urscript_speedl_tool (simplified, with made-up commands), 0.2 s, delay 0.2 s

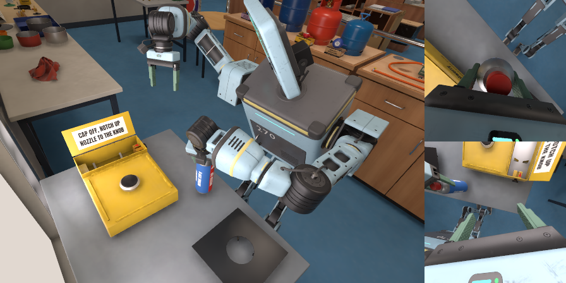R -145 446 815, 2 97 -23, -89 13 44, 92. L 25 628 604, 10 94 33, 96 0 -29, 66. Base. Camera 792, 5 66 75, 100 -8 0

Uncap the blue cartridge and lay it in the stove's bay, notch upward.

right: speedl(in_tool([0.118, -0.006, 0.064, 0.20, 0.45, -0.57]), a=5)
right: rq_move(42)
left: speedl(in_tool([-0.017, -0.058, -0.127, 0.37, -0.26, -0.77]), a=5)
left: rq_move(126)
set_base([0.000, 0.000, 0.00])
